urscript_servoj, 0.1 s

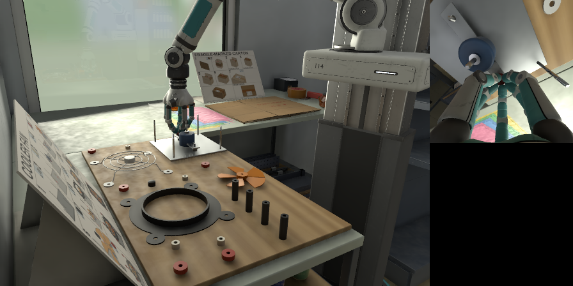R joints 59 53 95 0 32 44, 341 -479 882, 0 -1 -100, -22 -97 1, 12, tips 0 -14 147, 14 -4 147, 10 12 147, -5 11 146, -16 -2 147. Torso joints 809. Base. Camera 1072 446 1243, -66 -67 -33, -71 70 1
servoj([1.0384, 0.9270, 1.6563, -0.0068, 0.5502, 0.7637])
rq_move(236)
set_thumb([0.000, -0.014, 0.147])
set_index([0.014, -0.004, 0.147])
set_middle([0.010, 0.012, 0.147])
set_ring([-0.005, 0.011, 0.146])
set_little([-0.016, -0.002, 0.147])
set_torso([0.809])
set_base([0.000, 0.000, 0.0000])

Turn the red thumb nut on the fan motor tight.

servoj([1.0400, 0.9366, 1.6568, 0.0046, 0.5452, 1.2236])
rq_move(226)
set_middle([0.009, 0.013, 0.147])
set_ring([-0.017, 0.015, 0.150])
set_little([-0.013, -0.005, 0.147])
set_base([0.000, 0.000, 0.0002])
